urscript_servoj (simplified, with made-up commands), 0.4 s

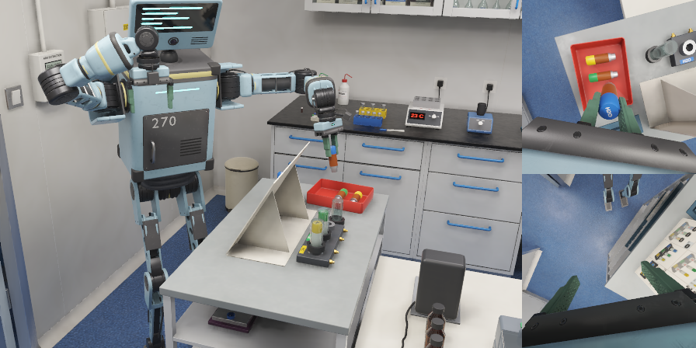R joints 122 38 -73 101 -66 115 -109, 389 -187 431, 0 0 -100, 0 100 0, 110. L joints 106 83 -94 108 -99 79 40, 428 488 191, 24 6 -97, 25 -97 0, 30. Torso joints 504. Base. Camera 1983 -672 840, -82 45 -36, 48 88 1
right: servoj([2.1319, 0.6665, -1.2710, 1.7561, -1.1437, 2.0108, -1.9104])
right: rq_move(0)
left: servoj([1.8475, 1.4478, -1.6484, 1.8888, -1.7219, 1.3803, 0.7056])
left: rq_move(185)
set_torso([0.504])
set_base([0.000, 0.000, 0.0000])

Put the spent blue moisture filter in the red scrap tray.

left: servoj([1.7444, 1.5063, -1.6335, 1.8537, -1.5287, 1.1359, -0.1695])
left: rq_move(206)
